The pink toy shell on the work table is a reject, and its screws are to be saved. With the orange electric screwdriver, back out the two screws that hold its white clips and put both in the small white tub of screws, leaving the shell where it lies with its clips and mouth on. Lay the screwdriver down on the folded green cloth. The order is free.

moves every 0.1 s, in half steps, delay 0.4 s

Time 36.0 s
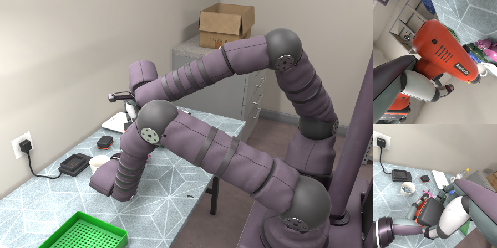C530 R459638480500600499461501592039t515505640i514581641m507537565r491537558l477535552e557554434 L452656499473484595405490472000t545470639i521448641m505471621r492472616l474463616e488586402

Lt500489500l499500500
Lt500486500
Lt500486500l499499501
Lt500486499
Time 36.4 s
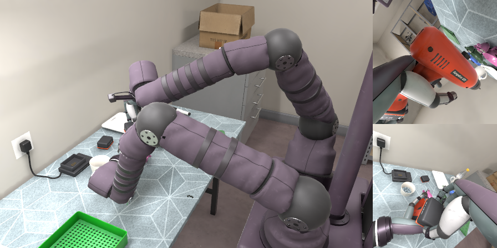C530 R459637480500600499461501592039t513505640i514581641m507537565r491537558l477535552e557554434 L452658499475486596404491474014t543488640i521448641m505471621r492472616l474463616e487588402

L500502500t500487499
Rt502537493 L500504500t500493499l501500500
L500508500t499501500l501501499
L500510500t498511501
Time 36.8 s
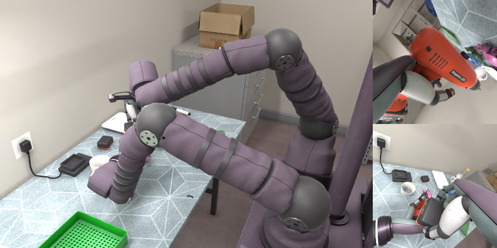C530 R459637480500600499461501592039t513505640i514581641m507537565r491537558l477535552e557554434 L453658499476486596404491475002t542476640i521448641m505471621r492472616l473462617e487588402

L500510500t497517501l501502498
Lt499513501l499500500
Lt498508501l499500501
L502504500t498499501l499499502
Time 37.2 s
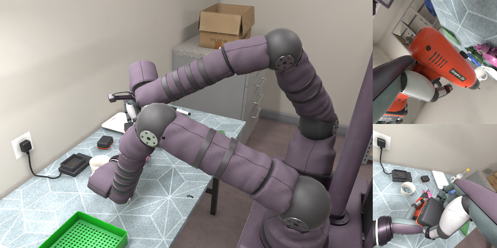C530 R459638480500600499461501592039t513505640i514581641m507537565r491537558l477535552e557554434 L453658499476486596404491475000t542468639i521448641m505471621r492472616l474462617e487589402

Lt497493501l500499501
Lt499488500
Lt501487500l501500499
Rt503538493 Lt491474495i499511495m500506491r501506491l501502497
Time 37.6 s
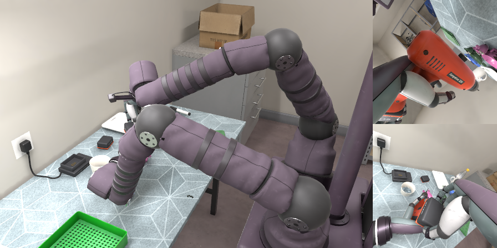C530 R459637480500600500461501592039t513505640i514581641m507537565r491537558l477535552e557554434 L452659499476486596404491475010t540484641i521448641m505471621r492472616l473462617e487589403

Lt488462487m500510488r501510488l503512492
Lt487465485i499509495m500509487r501509488
Lt490472483i500505496m500508487r501508487
Lt488478484m500507487r501507487
